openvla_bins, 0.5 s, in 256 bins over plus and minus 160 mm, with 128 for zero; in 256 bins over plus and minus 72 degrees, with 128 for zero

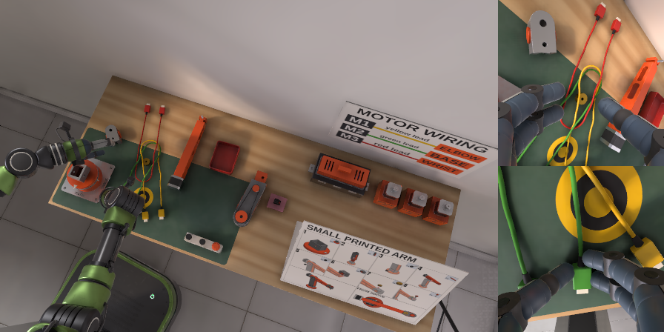R -392 139 1283, -1 31 95, 90 43 -13, 10, tips 0 -15 145, 12 10 147, -12 15 147. L -433 -58 1200, 38 -14 91, 86 -30 -41, 31, tips 0 25 146, 12 -23 147, -12 -23 147. Base. Camera 1285, -1 -28 -96

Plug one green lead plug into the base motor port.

128 123 111 128 128 128 0 128 128 128 128 128 128 128 128 128 128 128 128 128 128 128 63 128 128 128 128 128 128 128 128 128 128 128 128
